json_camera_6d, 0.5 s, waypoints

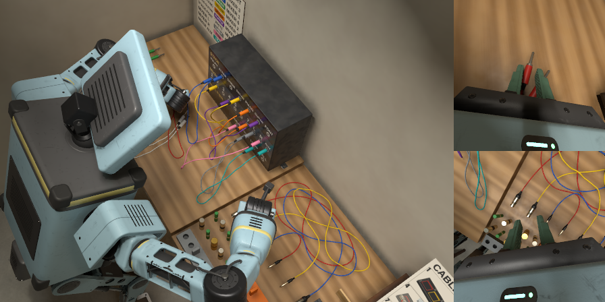R 92 207 1469, 3 19 98, 97 22 -7, 30. L -229 -241 1924, -21 -23 95, 97 -16 17, 24. Base. Camera 1519, 5 -54 -84
{"right": {"position": [0.092, 0.207, 1.469], "rotation": [0.232, -0.956, 0.179, 0.972, 0.223, -0.069], "gripper": 0.030}, "left": {"position": [-0.229, -0.241, 1.924], "rotation": [-0.115, -0.958, -0.262, 0.971, -0.163, 0.173], "gripper": 0.024}, "base": [0.000, 0.000, 0.000]}

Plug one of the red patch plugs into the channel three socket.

{"right": {"position": [0.092, 0.207, 1.469], "rotation": [0.232, -0.956, 0.180, 0.972, 0.223, -0.069], "gripper": 0.030}, "left": {"position": [-0.229, -0.241, 1.924], "rotation": [-0.115, -0.958, -0.262, 0.971, -0.164, 0.173], "gripper": 0.000}, "base": [0.000, 0.000, 0.000]}
